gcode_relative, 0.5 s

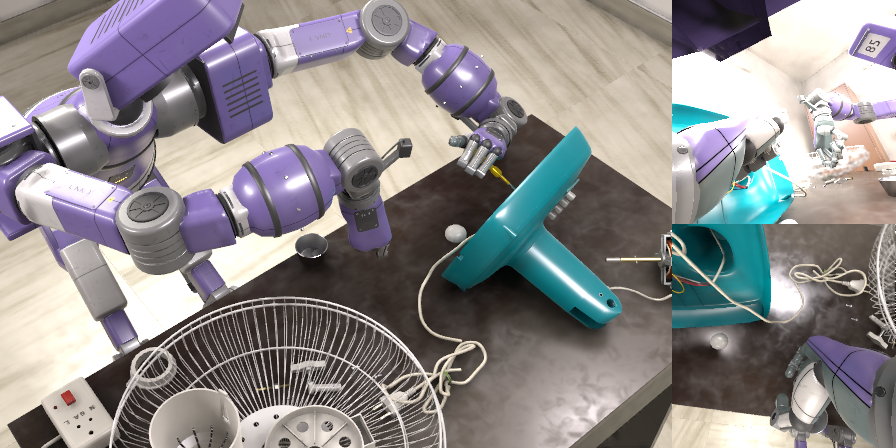R 440 257 91, -61 38 -69, 67 -22 -71, 16, tips 17 25 106, 17 68 107, 6 44 74, -10 40 66. L 461 427 90, 25 -90 -36, -45 22 -87, 0, tips 54 -100 78, 23 -46 56, 5 -44 52, -13 -42 47. Camera 1203 -369 1143, -55 40 -73, 61 79 -3

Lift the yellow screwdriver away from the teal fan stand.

T1 G91 G1 X11.4 Y-48.6 Z39.2 A2.0 B-17.7 C13.7 S15.4
T2 G91 G1 X-30.0 Y-22.4 Z50.5 A4.9 B-4.2 C-6.6 S0.0
